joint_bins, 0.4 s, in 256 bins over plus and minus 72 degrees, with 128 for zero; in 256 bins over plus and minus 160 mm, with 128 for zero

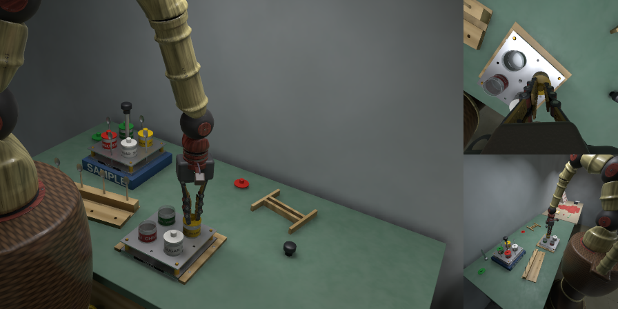R joints 18 19 45 99 1 17 -73, 468 -143 109, 0 0 -100, 81 -59 0, 13. Torso joints 387. Base. Camera -297 -838 896, 69 52 -50, 64 -77 8

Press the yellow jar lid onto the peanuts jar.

128 131 129 126 128 126 128 0 128 128 128 128
